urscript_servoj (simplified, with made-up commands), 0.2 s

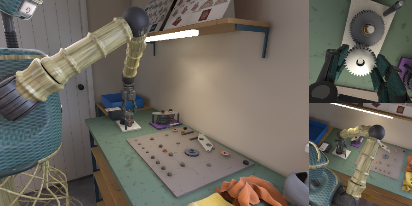R joints 124 4 55 108 -61 -52 -6, 599 163 119, 0 2 -100, 100 -3 0, 59. Torso joints 643. Base. Camera 236 -998 499, 42 87 -26, 90 -43 0
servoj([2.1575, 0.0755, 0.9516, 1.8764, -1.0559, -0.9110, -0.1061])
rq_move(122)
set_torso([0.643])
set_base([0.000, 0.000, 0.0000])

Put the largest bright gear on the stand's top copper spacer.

servoj([2.1553, 0.0737, 0.9481, 1.8769, -1.0588, -0.9058, -0.1045])
rq_move(144)
set_base([0.000, 0.000, -0.0001])
